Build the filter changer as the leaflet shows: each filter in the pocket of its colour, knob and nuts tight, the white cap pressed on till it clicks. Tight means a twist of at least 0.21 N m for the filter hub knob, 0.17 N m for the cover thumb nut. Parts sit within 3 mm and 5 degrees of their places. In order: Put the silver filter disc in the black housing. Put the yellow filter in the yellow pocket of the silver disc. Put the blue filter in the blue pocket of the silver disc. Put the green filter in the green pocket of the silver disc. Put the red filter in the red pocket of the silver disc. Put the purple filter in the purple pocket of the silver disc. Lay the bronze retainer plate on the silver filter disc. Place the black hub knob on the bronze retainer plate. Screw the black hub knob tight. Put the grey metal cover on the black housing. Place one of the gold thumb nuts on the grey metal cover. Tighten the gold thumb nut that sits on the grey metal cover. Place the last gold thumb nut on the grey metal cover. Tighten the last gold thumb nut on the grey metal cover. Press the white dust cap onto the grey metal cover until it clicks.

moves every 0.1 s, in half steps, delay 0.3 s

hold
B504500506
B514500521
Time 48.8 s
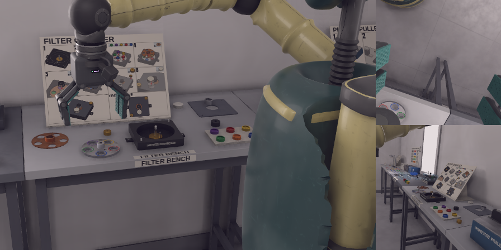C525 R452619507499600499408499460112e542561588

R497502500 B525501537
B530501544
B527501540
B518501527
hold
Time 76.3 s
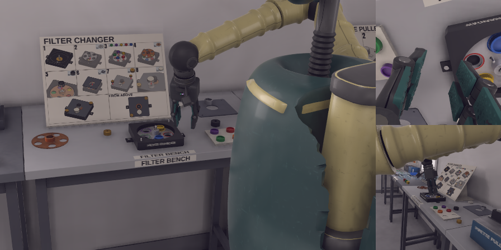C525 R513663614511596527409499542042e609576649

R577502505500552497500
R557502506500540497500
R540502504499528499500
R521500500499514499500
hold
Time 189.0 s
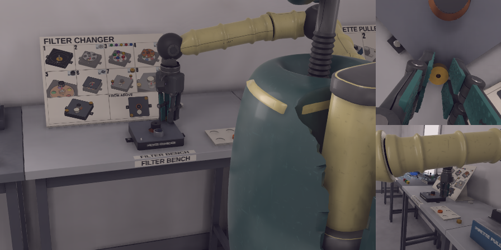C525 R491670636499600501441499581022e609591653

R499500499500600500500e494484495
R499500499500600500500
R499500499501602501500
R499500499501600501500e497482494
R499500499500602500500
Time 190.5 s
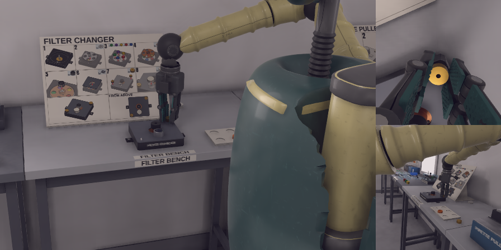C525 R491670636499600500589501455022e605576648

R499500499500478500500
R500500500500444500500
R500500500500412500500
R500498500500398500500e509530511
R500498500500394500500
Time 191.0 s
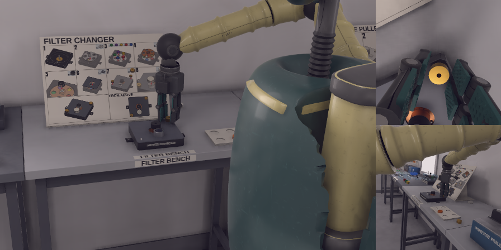C525 R490670636499600500594501466031e606577649

R500502500500396500500
R500500500500400500500
R499500499500400500500
R500500500500398500500e505524507
R501500499500400500500
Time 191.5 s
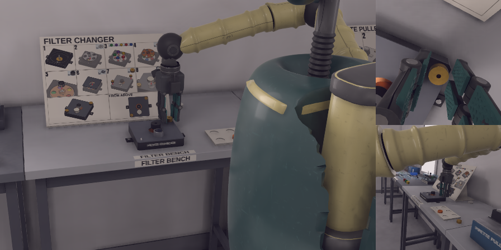C525 R491670636499600500582501557031e607584651

R500500500500400500500
R499500499500400500500e505524507
R499500499500400500500
R500502500501400499500
R500498500501400499500
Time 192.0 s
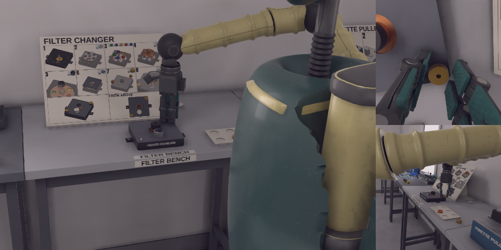C525 R491670636499600500501500600031e609589653

R500498497500398500500
R500500500500400500500e506522505
R500502500500400500500
R499500499500400500500
R499500499501400499500
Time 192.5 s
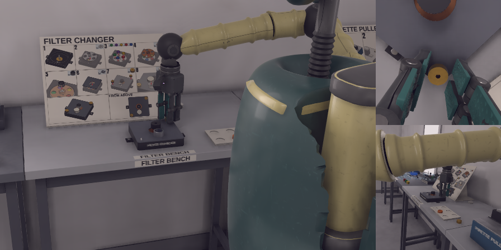C525 R491670636499600501414499551031e609594654

R500500500501400499500e500516503
R500500500499400499500
R500500500499414499484
R500498500500458500500
R499500499500510500500
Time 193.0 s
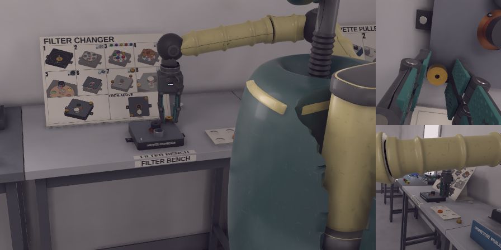C525 R491670636499600501405499469031e610598655

R499500499500558500500e500496500
R499500499500588500500
R499500499501600501492
R499500499501602501500e500488497
R499500499500602500500
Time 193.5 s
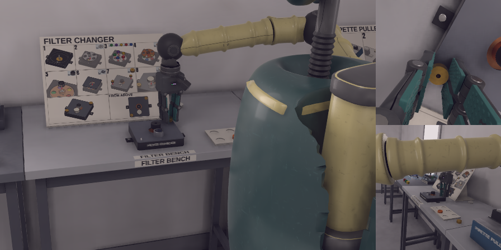C525 R491670636499600500405499468021e610597655

R499500499500602500500
R499500499500600500500
R499500499500600500500e501490499
R499500499500600500500
R499500499500602500500
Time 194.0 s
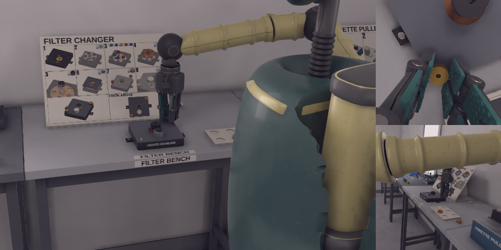C525 R491670636499600501420499559021e609593653

R499500499501600501500
R499498499501598501500
R499498499501600501500e498486496
R499498499501602501500
R499498499501598501500
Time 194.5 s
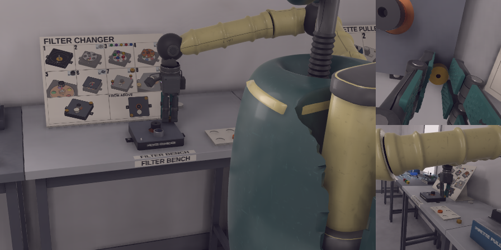C525 R491670636499600500501500600021e608588652

R499498499500578500500
R499498499500550500500
R499498499500524500500
R499498499500508500500
hold
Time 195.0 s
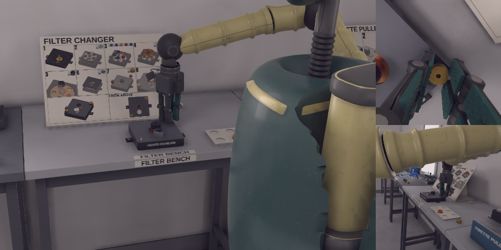C525 R491670636499600500574500567021e607584651

hold
R499498499501514501500
R499498499501528501500
R499498499500532500500
R499498499500532500500
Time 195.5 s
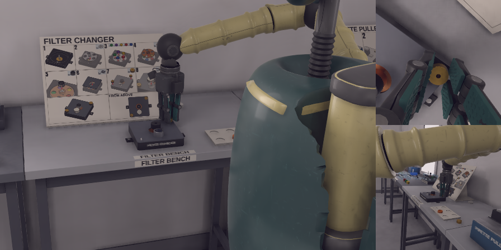C525 R491670636499600501582500558021e607583651

R499498499500534500500e500500500
R499498499500534500500
R499498499500532500500
R499498499500534500500
R499498499500534500500
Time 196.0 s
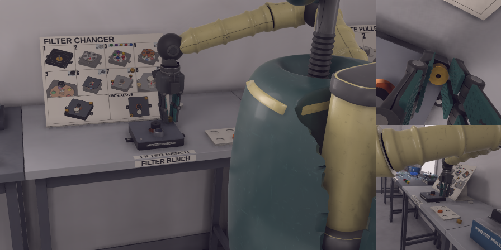C525 R491670636499600500595500530021e607582650

R499498499500532500500
R499498499500524500500
R499498499500516500500
R499498499500514500500
R499498499501512501500
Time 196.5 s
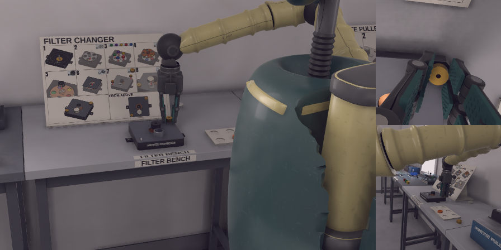C525 R491670636499600500600501504021e606580650

R499498499501512501500
R499498499499512501500
R500500500500498500500
hold
hold
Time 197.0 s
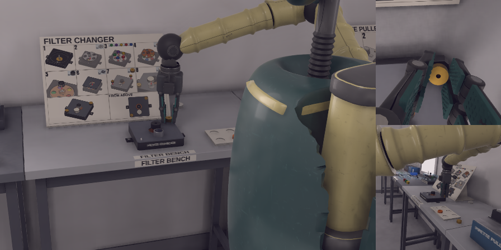C525 R491670636499600501600501492021e606579649

hold
hold
R499498499500498500515
R499498499500498500510
R499496499
R500494500
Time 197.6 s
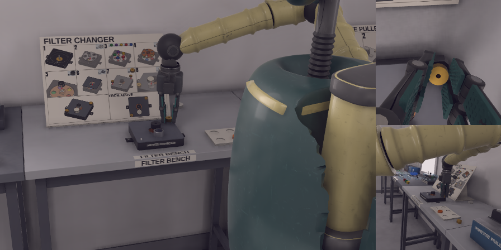C525 R491670636499600501600501494022e606579649

R503482500
R506468500500496500509
R525462499500480500500
R551466500500462500500
R578478500500446500500
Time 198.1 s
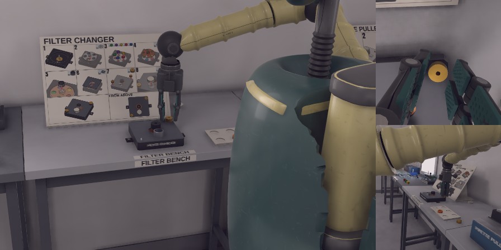C525 R491666636499600501600501496032e608577649

R592492500499436499500e595520502
R599498501499430499500e603528499
R599500501499430499500e605528495
R600500499500430497500e603530491
R600500499500432497500e605530485
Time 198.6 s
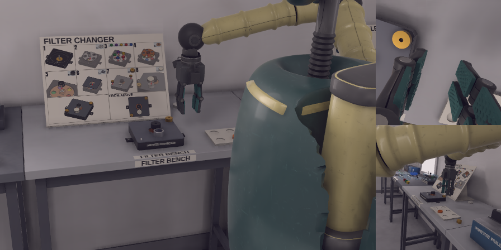C525 R512661636499600501589501545040e630579649

R600500499499432499500
R600498499499430499500
R600500499499430499500
R600500499500430497500
R599500501500430497500
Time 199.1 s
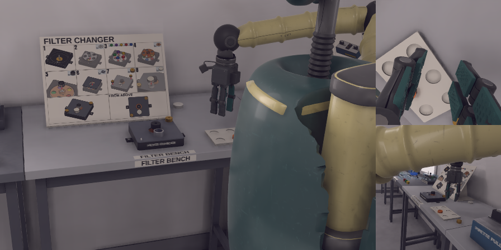C525 R540661636498600501542500591040e660588643

R595500500500436497500
R582506499499450499500
R565514500499464499500
R540522501500482497500
R518526501500494497500
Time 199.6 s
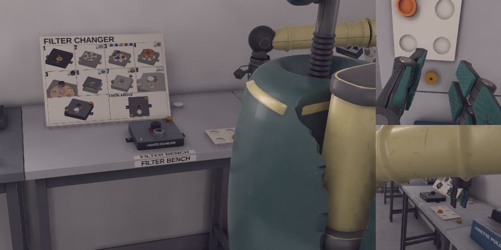C525 R566662636498600501484499599040e687597632

R504518498
hold
R500500500
hold
R500502500
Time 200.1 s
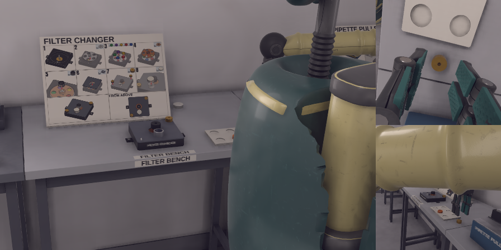C525 R571666637499600500476500597040e692601629

R500514500
R500528503e503516503
R500536503
R500540503
R500530500501500501500
R499520499
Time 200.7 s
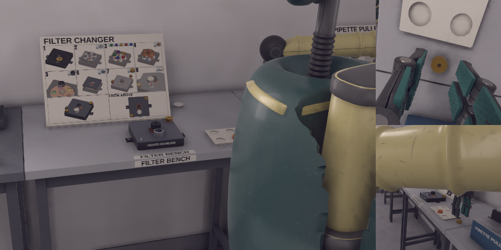C525 R572672637500600500476500597040e692604629

R500510500
hold
hold
R499498499500500500475
hold
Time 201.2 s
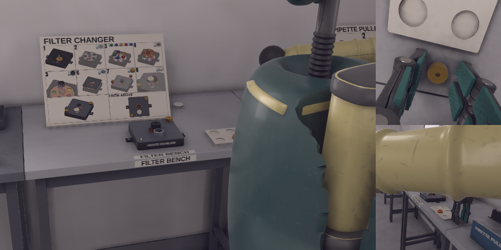C525 R572677638499600501476499597040e692605630

hold
hold
hold
R499500499500500500493
hold
